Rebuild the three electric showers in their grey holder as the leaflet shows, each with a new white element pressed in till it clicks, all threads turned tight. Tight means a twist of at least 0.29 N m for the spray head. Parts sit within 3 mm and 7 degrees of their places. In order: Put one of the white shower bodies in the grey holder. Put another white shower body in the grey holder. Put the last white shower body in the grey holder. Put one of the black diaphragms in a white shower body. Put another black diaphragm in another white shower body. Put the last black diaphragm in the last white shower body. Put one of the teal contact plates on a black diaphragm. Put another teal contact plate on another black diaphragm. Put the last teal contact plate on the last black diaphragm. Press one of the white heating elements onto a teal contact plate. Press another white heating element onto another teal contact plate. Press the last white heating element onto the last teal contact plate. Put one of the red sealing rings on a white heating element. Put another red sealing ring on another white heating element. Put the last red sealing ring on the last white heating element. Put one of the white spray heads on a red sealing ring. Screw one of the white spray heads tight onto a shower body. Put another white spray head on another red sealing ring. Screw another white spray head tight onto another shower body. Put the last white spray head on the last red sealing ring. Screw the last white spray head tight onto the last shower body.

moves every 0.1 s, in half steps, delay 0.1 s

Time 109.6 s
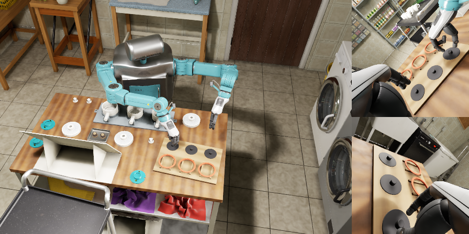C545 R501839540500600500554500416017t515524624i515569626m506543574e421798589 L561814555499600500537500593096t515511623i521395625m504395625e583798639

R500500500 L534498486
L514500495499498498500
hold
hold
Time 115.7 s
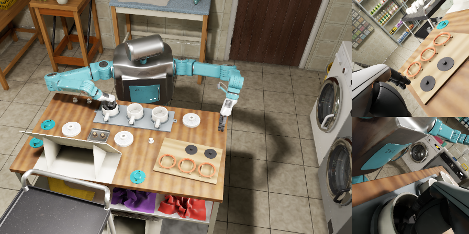C545 R408842604500600500598500520004t517533624i516559625m507545562e326813630 L567814553500600500535500594096t515511623i521395625m504395625e582798638

hold
hold
Lm500501500
Li498500500m500515500
Lt500501500i496499500m500546484
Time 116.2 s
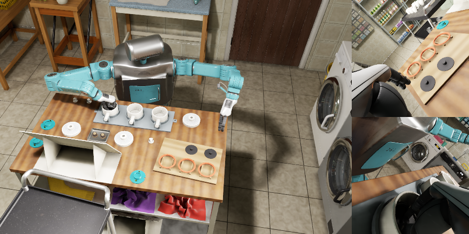C545 R408843604500600500598500520004t517533624i516559625m507545562e325813630 L567814553500600500535500594096t515511623i521395625m504396625e582798638

Li495499499m501554465
Li496499499m502544452
Lm502519463
hold
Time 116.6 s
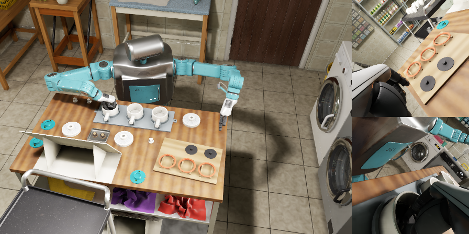C545 R408843604500600500598500520004t517533624i516559625m507545562e325813630 L567814553500600500535500594071t515512623i516397625m505454586e582798638

hold
hold
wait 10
Rt500509498
Rt500504499i501495498
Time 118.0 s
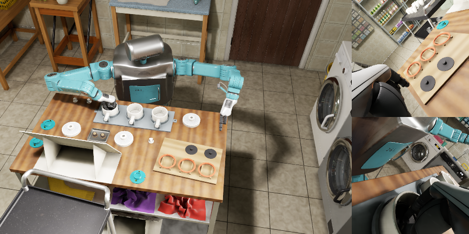C545 R408843604500600500598500520004t517533624i516559625m507545562e325813630 L567814553500600500535500594070t515512623i515398625m506456575e582798638

Rt500499500i500501500
hold
Rt500499500i499502500 Lt500497501i499500500
R500488500i500501500 L494506492t500490501i499506500
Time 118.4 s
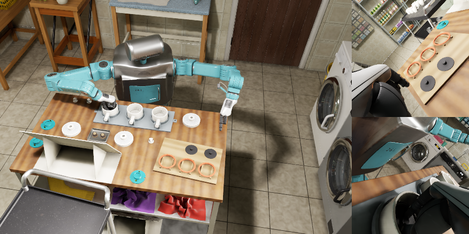C545 R408843604500600500598500520006t516531624i516561625m507545562e325813630 L567814553500600500535500594069t515511623i515398625m506456575e582798638

R500470500e501484497 L487518477501502502500t500485501i500511500
R500454500t500494500i500506500m500500502e503484491 L476534458t500487500i500511500
R500446500t499488500i499512500e505486487 L466546443500504500500t500489500i500511500e479504463
R490446492502506499500t499483500i499517500m500499509 L459556434500504500500t500488500i500513500
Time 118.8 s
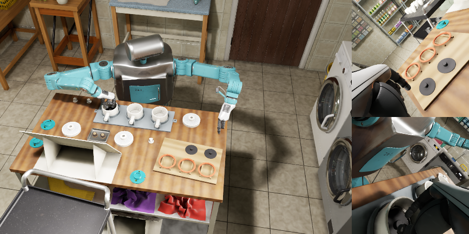C545 R408836604500600500598500520010t516529624i516564625m507545563e326810629 L564819547500600500536500593049t515497624i515409625m506456575e580799634

R472444481500516500500i499514500m500498508 L457558430500506500500t500486500i500512500
R448452468500526500500m500499508 L458560432499506498500t500488500i500512500
R428464455500532500500 L463558436497504499500t500490500i500511500
R419476449500536500500m500501503 L470550450t500491500i500505500
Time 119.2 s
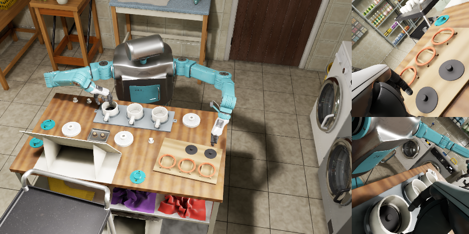C545 R398824598500600500600500503032t515514624i515580625m507543573e324808633 L554833531500600501540499592026t515482624i515426625m506456575e571802620

R420484451500538500500 L480542468498502501500t500499500i500505500
R424488453501538502500 L491526484t500497500
R428490455499538503500 L497512495t500498499i500504499
R428490455498538501500 L500502500499500498500t501487497i502513497m500500497
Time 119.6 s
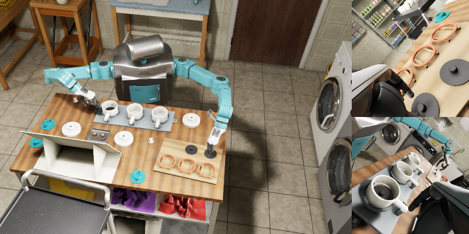C545 R381821587500600501597500475033t515513624i515580625m507544574e322809640 L551839526499600500541500591019t515477624i515430625m506456575e568805617

R429490457498538501500 Lt500497500i500503500m500500499
R432490457500538500500 L500498500t501490498i501510498m500500498
R432490457501540502500 Lt500505501i499493501m500500502
R429488457499540503500
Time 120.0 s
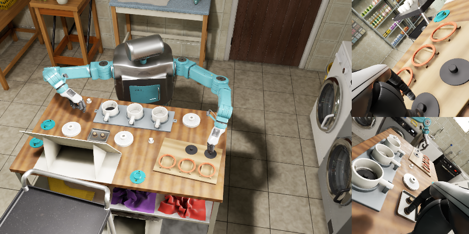C545 R366819578501600501586500449033t515513624i515580625m507544574e322809643 L551839526500600500541500591007t516469623i516438624m506456573e568805617

R428488455498538501500
R425488452498538501500
R421488450498538501500
R420488448498536501500
